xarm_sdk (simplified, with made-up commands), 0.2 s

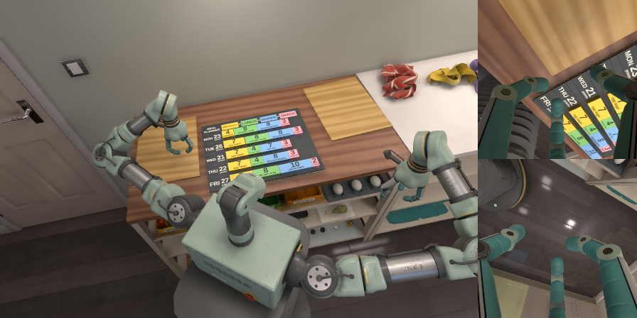R 428 -355 166, 0 0 -100, 57 -83 0, 48, tips 0 -54 147, 18 11 147, -19 10 147. L 288 429 156, 0 0 -100, 81 59 0, 49, tips 0 54 147, 18 -11 147, -18 -11 147. Base. Camera -220 -212 1041, 50 36 -79, 48 -87 -10
right.set_servo_cartesian([428.3, -355.5, 165.9, -180.0, -0.1, 34.4])
right.set_gripper_position(287)
right.move_thumb(0.0, -53.9, 146.5)
right.move_index(17.7, 10.8, 146.8)
right.move_middle(-18.7, 10.4, 146.8)
left.set_servo_cartesian([288.2, 429.0, 156.4, -180.0, 0.2, 125.9])
left.set_gripper_position(291)
left.move_thumb(0.0, 54.5, 146.8)
left.move_index(18.3, -10.8, 146.5)
left.move_middle(-18.2, -10.8, 146.7)
base.move(0.0, 0.0, 0.0)

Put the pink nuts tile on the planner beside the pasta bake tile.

right.set_servo_cartesian([428.3, -355.4, 165.9, -179.9, -0.1, 34.4])
right.set_gripper_position(289)
right.move_thumb(0.0, -54.1, 146.5)
right.move_index(17.9, 10.7, 146.8)
right.move_middle(-18.3, 10.3, 146.7)
left.set_servo_cartesian([288.3, 427.5, 157.0, -180.0, 0.3, 125.9])
left.set_gripper_position(290)
left.move_thumb(0.0, 54.4, 146.8)
left.move_index(18.7, -10.6, 147.0)
left.move_middle(-18.6, -11.2, 146.2)
base.move(0.0, 0.1, 0.0)
